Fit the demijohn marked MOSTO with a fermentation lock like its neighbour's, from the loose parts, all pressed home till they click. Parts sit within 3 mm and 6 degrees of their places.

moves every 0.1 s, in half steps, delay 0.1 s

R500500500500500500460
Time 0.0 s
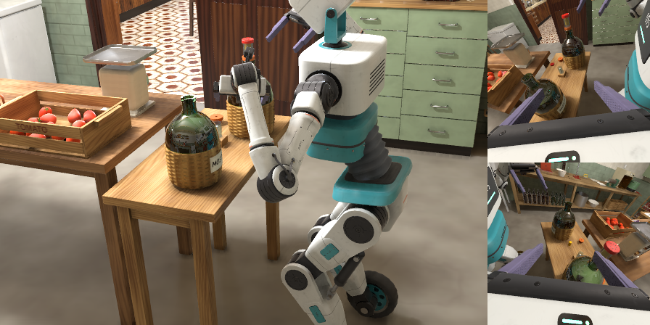C527 R527653790434553447432488572128e619676821 L490663678492555583599511502128e514684579

R479514488500500500460
R445534472500500500460
R437532465501502497460
R454512466502504495478
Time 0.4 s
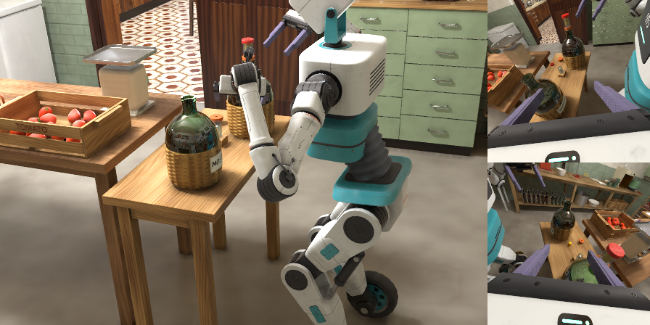C527 R517659784435555447432489572088e618672823 L490663678492555583599511502128e514684579

R469498470502504495500
R474496472502504495500e488454512
R475496474502506495500e464488512
R474488468503506492500e428512516
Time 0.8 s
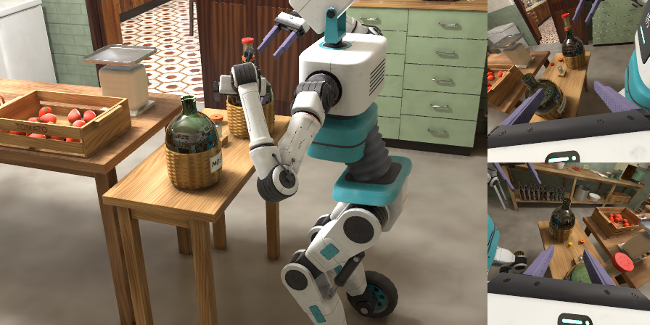C527 R512658778436558450434490574074e615663826 L490663678492555583599511502128e514684579

R475474456504508489500e386520515
R476462447505508487500e359512510
R480450443506510484500e358474502
R487436438506510484500e363438491
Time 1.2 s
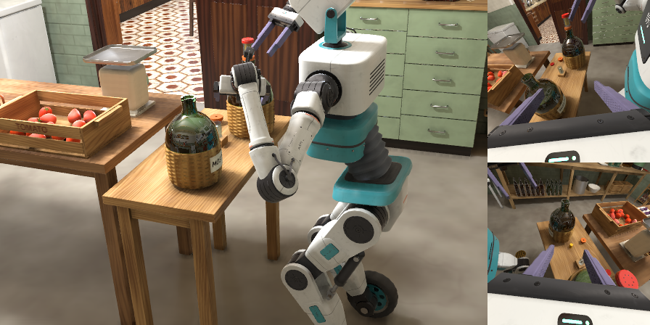C527 R507650768439566456437494578074e587663827 L490663678492555583599511502128e514684579

R494426434508512483500e383406481 Le502500499
R501422436507512481500e407380470
R506418438507512481500e443368467
R509416443505512482500e467364458
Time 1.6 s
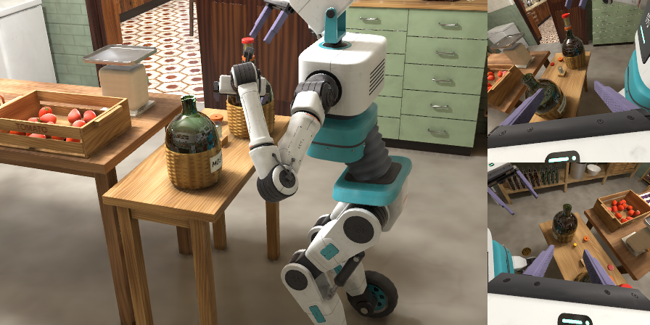C527 R507634754446577466444498583074e566638821 L490663678492555583599511502128e514684578

R509424452505510487500e482386457
R509442463503506492500e495418465
R506466480e501454479
R503486492500500500500e504484494
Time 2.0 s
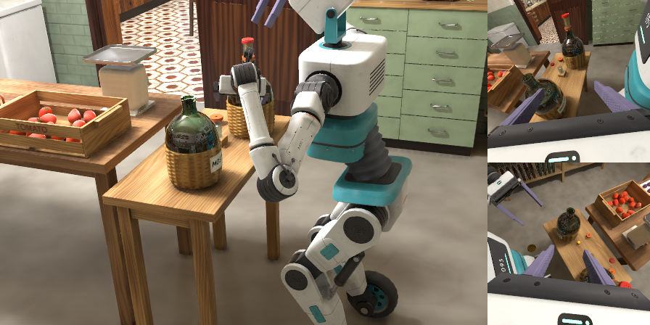C527 R509621745451582471449500586074e564619814 L490663678492555583599511502128e514684578

hold
hold
hold
B500500502
B500500506
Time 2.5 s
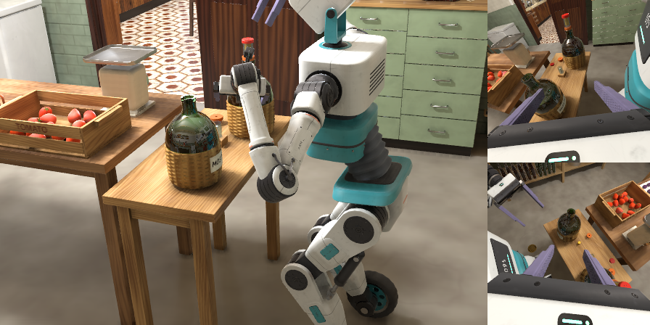C527 R509621745451582471448500586074e564619814 L490663678492555583599511502128e515684578

B500500513
B500500520
B500500527
B500500533
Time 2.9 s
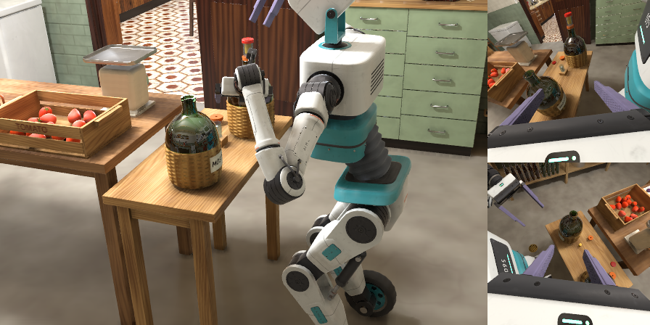C527 R506621740453582467442500582074e557619813 L492663672486555582599511509128e521684575

B500500539
L499500498 B500500544
R499498498 B500500550
B500500555
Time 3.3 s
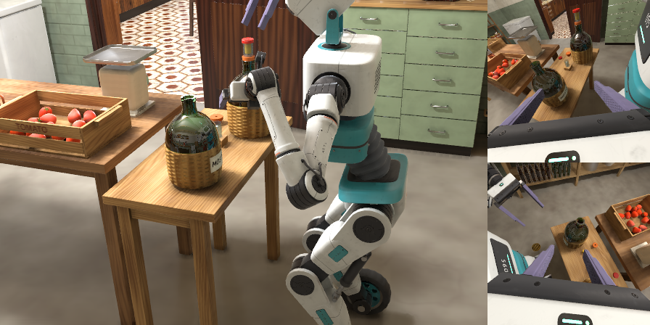C527 R499621729458582461431500573074e541619808 L495663659475555580597511523128e537684568

L502500500 B500500560
B500500564
B500500569
B500500573
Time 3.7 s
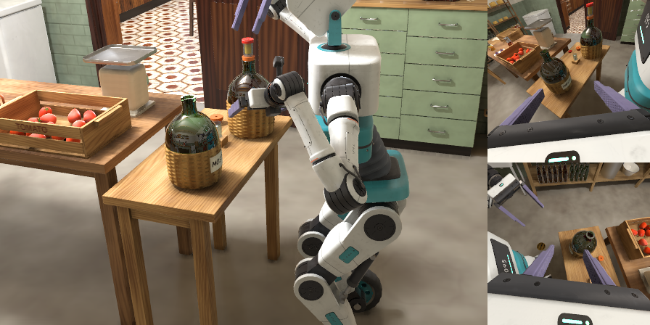C527 R494621714466582454420500560074e519618798 L502663645461555574591511539128e562684562

B500500576
B500500578
R500500500 B500500580
B500500582
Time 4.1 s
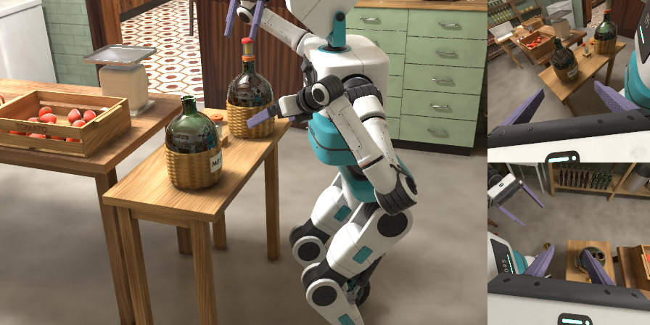C527 R491621693477582447408500539074e496618780 L516663627445555563579511560128e593684561

B500500583
B500500584
R500500500 B500500584
B500500584
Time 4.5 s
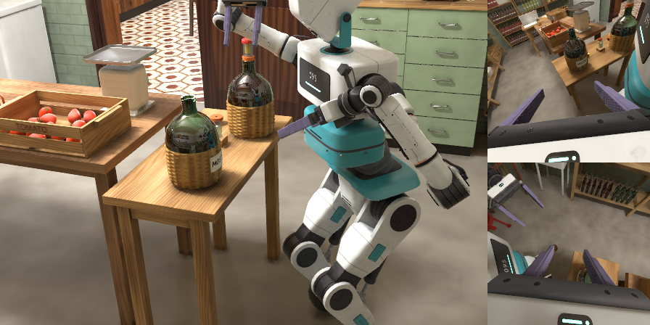C527 R495621667493582443401500511074e476618756 L537663611429555545559511580128e626685568

B500500583
B500500581
R500500500 B500500579
B500500577
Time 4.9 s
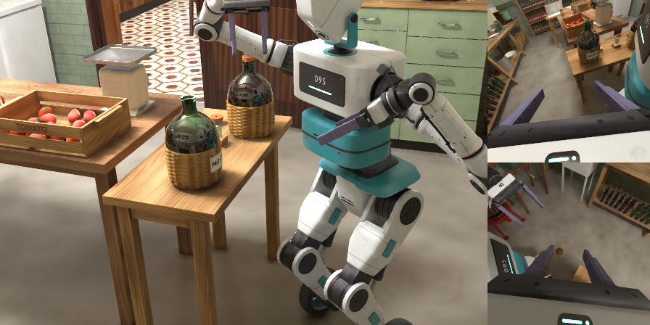C527 R503621646508582443401500486074e463618728 L558663603421555526538511592128e655685583

B500500574
B500500570
B500500566
B500500562
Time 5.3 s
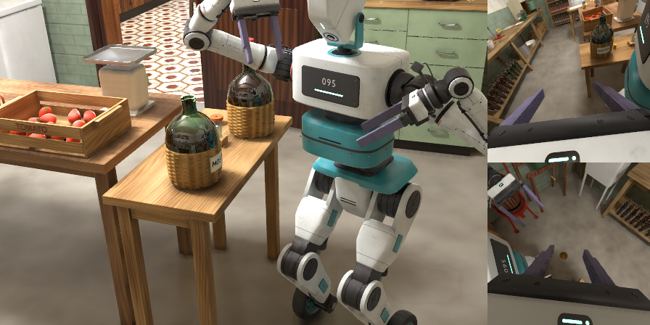C527 R513621633518582446405500468074e458618701 L574663600417555511520511597128e677685602

B500500558
B500500553
B500500547
B500500541
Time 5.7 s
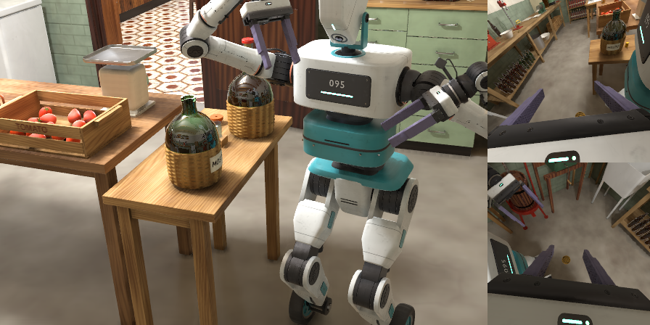C527 R524621622527582449412500453074e458618681 L590663600416555497504511599128e690684619

R498500501 B500500536
B500500530
B500500523
L497500499 B500500516
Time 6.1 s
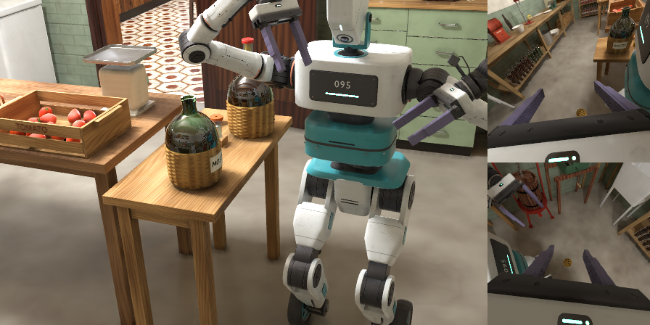C527 R531621617531582452417500445074e460619670 L599663602417555489494511599128e696684629

R498500501 B500500510
B501500504
B508500500
B520500500
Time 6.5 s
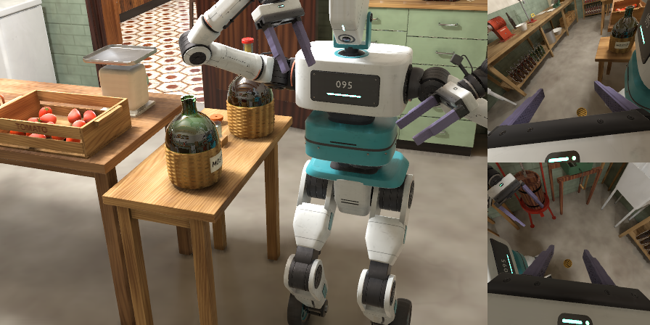C527 R531621616532582452417499444074e459619667 L599663601417555488493511599128e697684630

B533500500
B545500500
B553500500
B559500501
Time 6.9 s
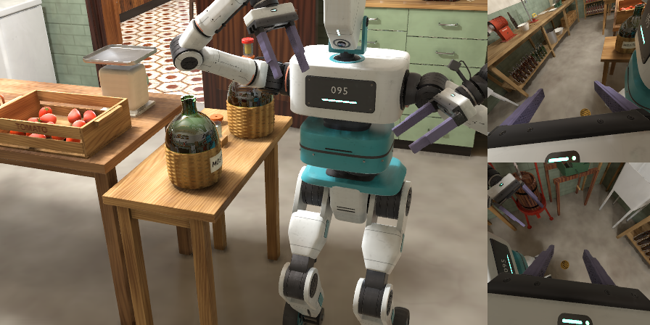C527 R523621596532582452417499444074e452619650 L591663581417555488493511599128e690684613

B562500501
B561500500
B557500500
B551500501
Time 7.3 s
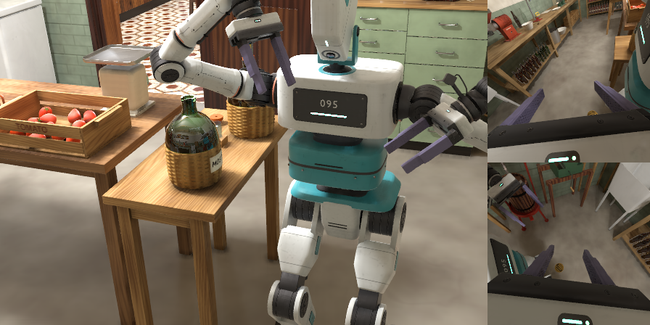C527 R512621571532582453418500443074e442619625 L580663557417555488493511599128e680684589

B543500501
B532500500
B518500500
B506500499
